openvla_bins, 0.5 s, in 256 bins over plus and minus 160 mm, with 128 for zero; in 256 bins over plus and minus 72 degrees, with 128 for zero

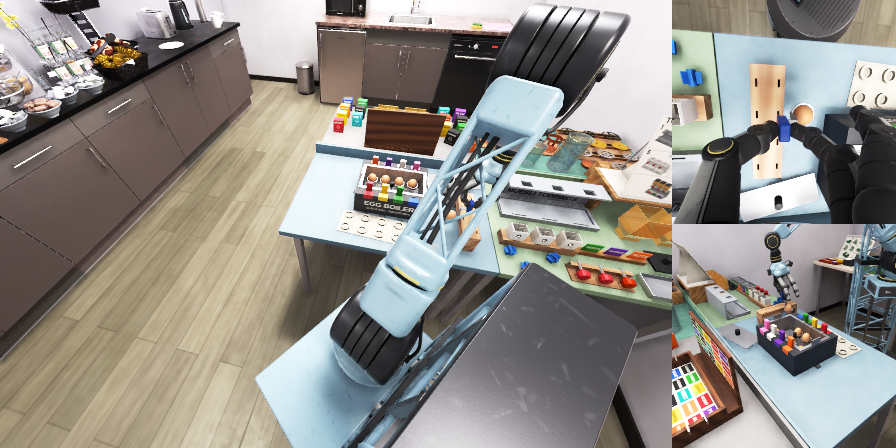R 504 -80 912, -13 71 69, -97 -25 8, 10, tips 0 -18 175, 30 95 176, 0 15 178, -30 95 176. Camera 1583, 0 -64 -77

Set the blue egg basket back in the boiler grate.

94 80 100 128 146 150 0 128 128 128 128 128 128 128 128 128 128 128 128
